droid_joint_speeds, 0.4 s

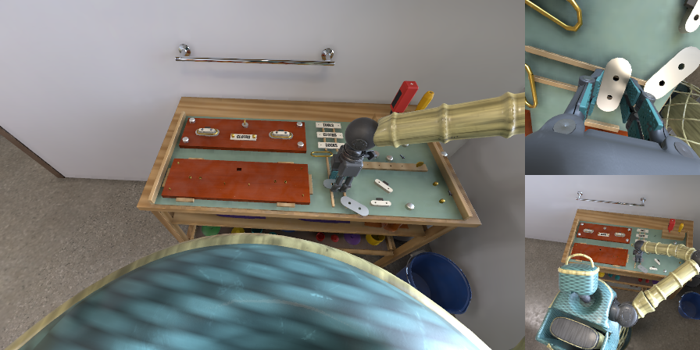R joints 110 39 47 122 88 57 -22, 597 -143 35, 1 0 -100, -99 -17 -1, 40. Torso joints 662. Base. Camera 120 16 699, 55 13 -82, 22 -97 0

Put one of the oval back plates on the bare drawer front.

[0.14, 0.00, 0.11, 0.06, 0.19, 0.13, -0.02, 0.74, 0.002, 0.000, 0.000, 0.000]
